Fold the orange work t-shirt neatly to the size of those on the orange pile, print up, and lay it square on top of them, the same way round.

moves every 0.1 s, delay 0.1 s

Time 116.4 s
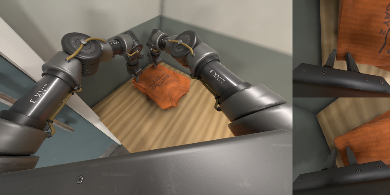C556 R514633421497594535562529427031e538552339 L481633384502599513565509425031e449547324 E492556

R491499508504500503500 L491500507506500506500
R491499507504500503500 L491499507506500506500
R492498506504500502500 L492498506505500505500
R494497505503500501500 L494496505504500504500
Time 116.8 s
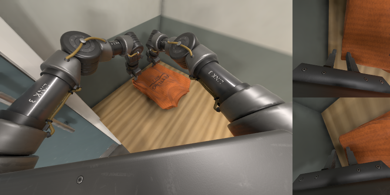C556 R510633424494591540561536429031e537553339 L477633387494598521564520426031e449546324 E492556

R496492503 L497492503502500503500
R499487500 L499487500
R502480498 L502481498
R505477496 L504477496
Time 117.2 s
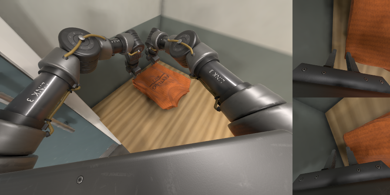C556 R509629425493590542561537430031e537552338 L476629388491597524563524426031e449544323 E492556

R505481495 L506481495499500499500e497483498
R506487494498500500500 L505487494498500497500
R508487491497500500500 L506488492497500496500
R510483489497500499500 L509484490496500495500
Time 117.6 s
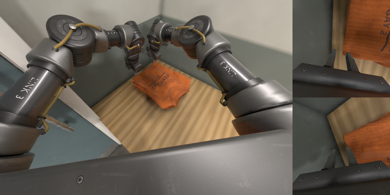C556 R511621423493591541561536429031e542542340 L478621386493597522564521426031e447537323 E492556

R512480485497499499500 L512480487495500493500
R515479483496499499500 L514478484495500492500
R517479482495499499500 L514479483494500492500
R516481482495500499500 L514481483494500492500
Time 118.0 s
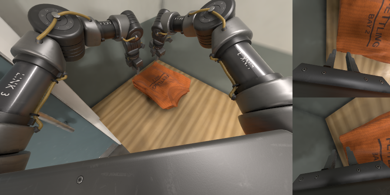C556 R516613417494593537562532428031e551532340 L483613380503599516565510425031e443531323 E492556

R517482481495500498500 L515484482494500492500
R517485481495499498500 L516485482495500493500
R519486479494499498500 L517486481495500493500
R519487478494499498500 L517487480496500494500
